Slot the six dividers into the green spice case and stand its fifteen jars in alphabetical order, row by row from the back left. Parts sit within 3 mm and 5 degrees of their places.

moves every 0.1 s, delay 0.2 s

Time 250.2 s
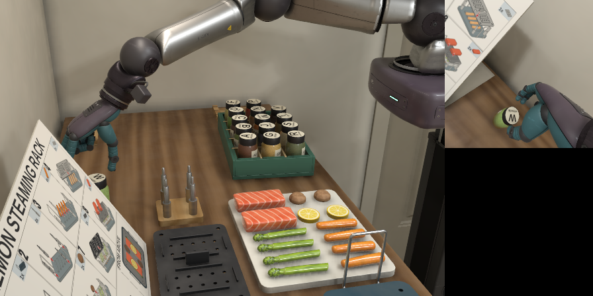C525 R437612463500600500408500460052t515513625i524580625m507580625r491540566l479539559e527541533

R501513501t500504500i500495500m500495500
Rt500504500i500495500m500495500
Rt500505500i500495500m500495500
Rt500502500i500495500m500495500
Rt500500499i500495500m500498500
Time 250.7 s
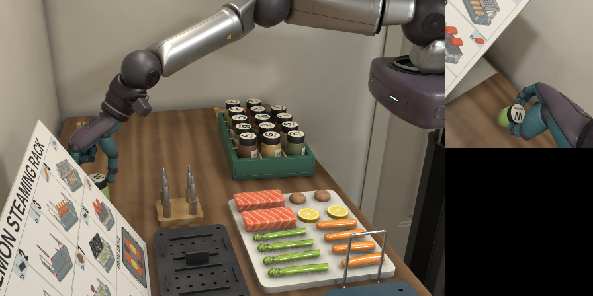C525 R437618463500600500408500460039t515518625i524572625m507572625r491540566l479539559e527543533

Rt501507499i500498500m500498499r499500499
Rt501515497i499497499m499496498r500500497l500500498
Rt502520496i499495498m499494498r500500497
Rt501517497i499493498m500493498r500500497l501500497
Rt501516497i499491498m500491498r500500497
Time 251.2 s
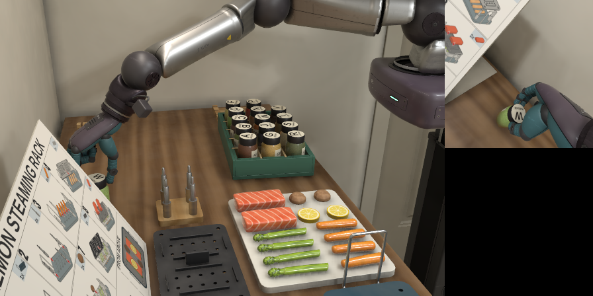C525 R437618463500600500408500460035t515520624i524570626m506571625r490540564l479539558e527543533

Rr500500497l501500497
R502499501r500500497
hold
Rt501517496m500492497r500501497l500500498
hold
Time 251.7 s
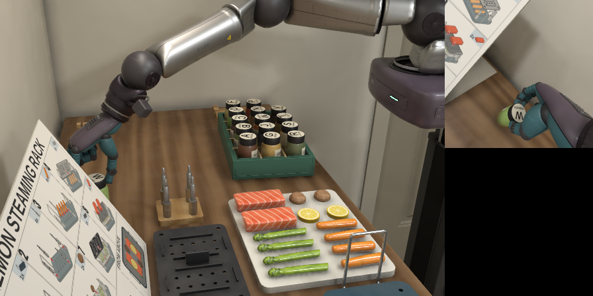C525 R437618463500600500408500460034t515521624i524569625m506570625r491540560l480539554e527543533

hold
R502486501r499501498l500501499
R503471503
R508454509
R515444516i499492498r500502499l500501499
